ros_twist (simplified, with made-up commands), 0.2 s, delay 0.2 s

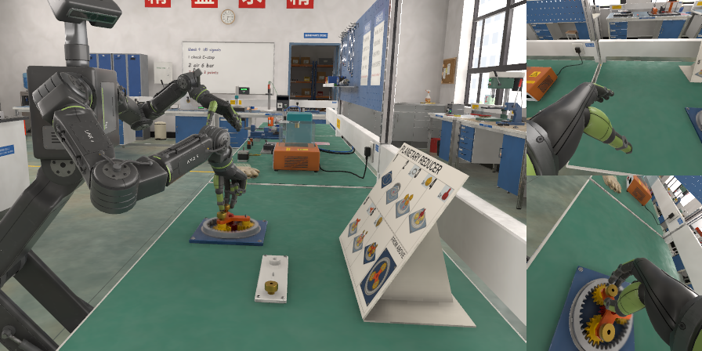R 434 -133 69, 0 -1 -100, 45 89 -1, 29, tips 15 25 124, 24 69 125, 6 69 125, -9 40 61, -22 40 55. L 438 272 254, 12 -53 -84, -98 -22 -1, 96, tips 15 12 123, 21 -106 124, 4 -106 125, -13 -107 122, -28 -104 102. Base. Camera 399 -1332 399, 11 97 -20, 99 -11 2

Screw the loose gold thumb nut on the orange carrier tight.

right_twist: {linear: {x: 0.000, y: 0.000, z: 0.000}, angular: {x: 0.02, y: 0.00, z: 2.06}}
right_gripper: {position: 0.019}
right_thumb: {thumb_x: 0.000, thumb_y: 0.020, thumb_z: 0.000}
right_index: {index_x: -0.002, index_y: -0.010, index_z: 0.000}
right_middle: {middle_x: 0.000, middle_y: -0.019, middle_z: 0.000}
right_ring: {ring_x: 0.000, ring_y: 0.000, ring_z: 0.010}
right_little: {little_x: 0.002, little_y: -0.003, little_z: 0.008}
left_twist: {linear: {x: 0.000, y: 0.000, z: 0.000}, angular: {x: 0.00, y: 0.00, z: 0.00}}
left_gripper: {position: 0.096}
left_thumb: {thumb_x: 0.000, thumb_y: 0.000, thumb_z: 0.000}
left_index: {index_x: 0.000, index_y: 0.000, index_z: 0.000}
left_middle: {middle_x: 0.000, middle_y: 0.000, middle_z: 0.000}
left_ring: {ring_x: 0.000, ring_y: 0.000, ring_z: 0.000}
left_little: {little_x: 0.000, little_y: 0.000, little_z: 0.000}
cmd_vel: {linear: {x: 0.000, y: 0.000}, angular: {z: 0.00}}
